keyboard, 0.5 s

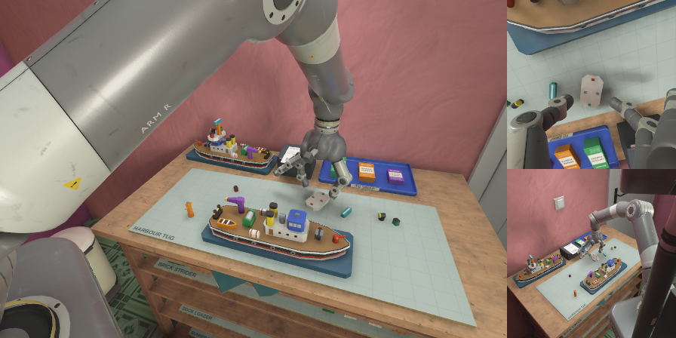R 164 435 589, -2 100 1, -77 -2 64, 63, tips 0 -44 176, 30 124 157, 0 42 178, -30 125 157. Base. Camera 505, -3 53 85, 100 5 0

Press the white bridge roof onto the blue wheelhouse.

> f17 s1
